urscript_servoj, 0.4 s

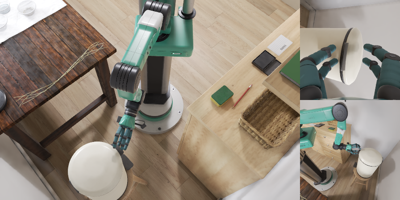R joints 15 75 127 0 -94 0, 588 -146 821, 92 -25 -31, 29 -8 95, 60, tips 18 -38 147, 18 38 146, -18 38 147, -18 -38 146. Torso joints 837. Camera 955 10 2080, -44 -2 -90, -4 100 0
servoj([0.2701, 1.3073, 2.2182, -0.0002, -1.6451, -0.0002])
rq_move(134)
set_thumb([0.018, -0.038, 0.147])
set_index([0.018, 0.038, 0.146])
set_middle([-0.018, 0.038, 0.147])
set_ring([-0.018, -0.038, 0.146])
set_torso([0.837])

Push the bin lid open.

servoj([0.2854, 1.1099, 2.2998, -0.0005, -1.5272, 0.0004])
rq_move(133)
set_middle([-0.018, 0.038, 0.146])
